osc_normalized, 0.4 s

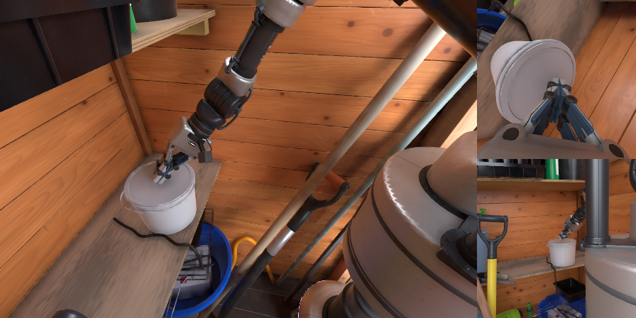R 499 444 169, 20 68 -71, 21 68 71, 0. Camera 56 496 551, 64 -42 -65, -56 -83 0

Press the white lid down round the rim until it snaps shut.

[-0.102, -0.332, -0.033, 0.003, -0.003, 0.000, 1.00]
